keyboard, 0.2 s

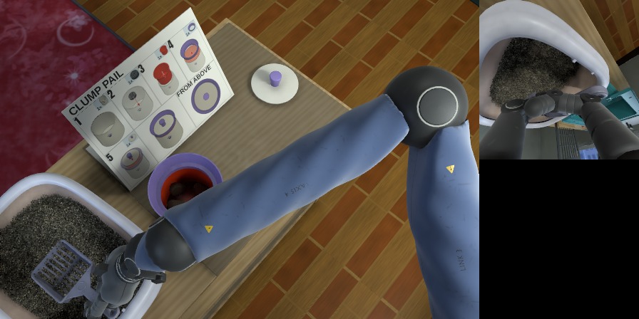R -295 985 124, -53 84 -12, -3 -16 -99, 0, tips 0 -2 164, 15 -27 117, -15 32 179. Base. Camera 1173, 0 92 40, 100 0 0

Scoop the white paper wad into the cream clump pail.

> a15 r10 w17 k5 e1 l6
